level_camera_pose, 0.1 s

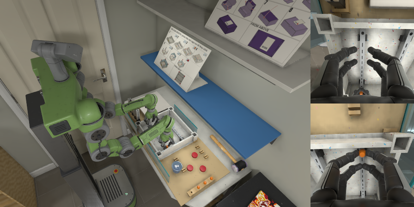R 76 1164 759, -1 100 0, -86 0 -51, 13, tips 18 -14 147, 18 15 146, -18 6 144, -18 -7 144. L -30 1141 940, 1 100 -2, 86 0 50, 24, tips 18 20 147, 18 -20 146, -18 -20 147, -18 20 146. Base. Camera 1240, 0 70 71, 100 0 0
R519791440499600500414500449013t500500500i500500500m500500500r500500500 L493785485501600498586500550024t500500500i500500500m500500500r500500500 B500500500

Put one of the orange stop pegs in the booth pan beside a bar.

R519792440499600500414500449000t500508497i500487495m500496498r500504498 L492785485501600498586500550024i500500499r500499500
